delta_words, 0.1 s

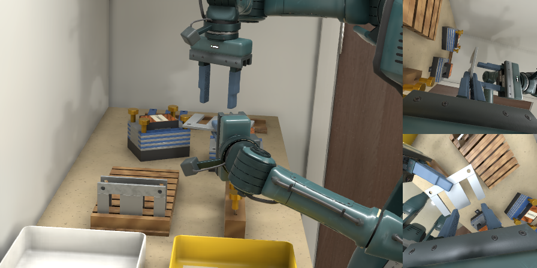R 49 348 1249, 0 100 1, -86 0 51, 50. L 50 385 1176, -23 0 97, -1 -100 -1, 5. Base. Camera 553, 2 32 95, 100 -5 0

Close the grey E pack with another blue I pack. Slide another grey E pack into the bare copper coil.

R right 1 up 7 near 37 ccw 10 L up 1 tipaway 0 close 5 B500500500
